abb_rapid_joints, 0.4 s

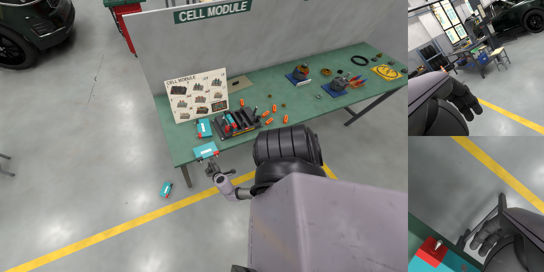R joints -35 2 83 -64 -40 -72, 201 -422 824, 54 -83 -13, -6 12 -99, 44, tips 15 17 125, 23 76 125, 5 76 125, -11 40 66, -27 38 59. L joints -57 8 135 -1 -23 17, 229 275 985, 30 -14 -94, -95 -10 -29, 42, tips 15 -18 124, 23 -75 125, 5 -75 125, -13 -76 122, -34 -76 109. Torso joints 617. Base. Camera 173 -67 1715, 10 -51 -86, -98 -19 0
T_ROB_R: MoveAbsJ [-35.1,2.4,83.0,-64.0,-39.7,-71.9], vmax, fine, tool0;
T_ROB_R: g_MoveTo 43.6;
T_ROB_R: Set_thumb [15.1,17.4,124.7];
T_ROB_R: Set_index [23.1,76.1,125.3];
T_ROB_R: Set_middle [5.0,76.0,125.2];
T_ROB_R: Set_ring [-11.3,40.1,65.8];
T_ROB_R: Set_little [-27.1,37.7,59.2];
T_ROB_L: MoveAbsJ [-57.2,8.1,134.5,-0.6,-22.7,17.4], vmax, fine, tool0;
T_ROB_L: g_MoveTo 41.7;
T_ROB_L: Set_thumb [15.2,-18.3,123.9];
T_ROB_L: Set_index [23.0,-75.1,125.2];
T_ROB_L: Set_middle [5.0,-75.0,125.3];
T_ROB_L: Set_ring [-13.3,-75.8,121.7];
T_ROB_L: Set_little [-34.1,-75.9,109.3];
Set_torso [617.2];
Set_base [0.0,0.0,0.0];

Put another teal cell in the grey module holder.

T_ROB_R: MoveAbsJ [-32.2,2.1,73.1,-81.5,-41.9,-54.6], vmax, fine, tool0;
T_ROB_R: Set_thumb [15.2,17.6,124.7];
T_ROB_R: Set_index [22.9,76.3,125.0];
T_ROB_R: Set_ring [-11.3,40.1,65.7];
T_ROB_R: Set_little [-27.1,37.7,59.1];
T_ROB_L: MoveAbsJ [-57.3,8.2,134.5,-0.5,-22.7,17.4], vmax, fine, tool0;
T_ROB_L: g_MoveTo 42.0;
T_ROB_L: Set_thumb [15.3,-18.1,123.9];
T_ROB_L: Set_index [22.8,-74.7,125.1];
T_ROB_L: Set_middle [5.0,-74.3,125.0];
T_ROB_L: Set_ring [-13.4,-75.6,121.7];
T_ROB_L: Set_little [-34.3,-75.6,109.4];
Set_base [0.2,-0.1,0.0];
